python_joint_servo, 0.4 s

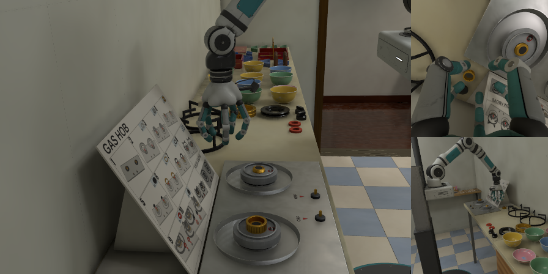R joints -17 48 92 1 40 -49, 613 173 111, -1 0 -100, 40 91 0, 66, tips 0 -41 147, 38 -12 146, 24 33 147, -24 32 146, -39 -13 147. Torso joints 840. Base. Camera 505 1265 521, 13 -93 -35, -99 -13 -4
arm.servo_j([-0.299, 0.846, 1.600, 0.010, 0.701, -0.863])
arm.gripper.move(0.066)
arm.move_thumb(0.000, -0.041, 0.147)
arm.move_index(0.038, -0.012, 0.146)
arm.move_middle(0.024, 0.033, 0.147)
arm.move_ring(-0.024, 0.032, 0.146)
arm.move_little(-0.039, -0.013, 0.147)
torso.move(0.840)
base.move(0.000, 0.000, 0.000)

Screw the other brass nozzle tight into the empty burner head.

arm.servo_j([-0.239, 0.980, 1.383, 0.001, 0.782, -1.308])
arm.move_index(0.039, -0.012, 0.146)
arm.move_middle(0.024, 0.033, 0.146)
arm.move_ring(-0.024, 0.033, 0.146)
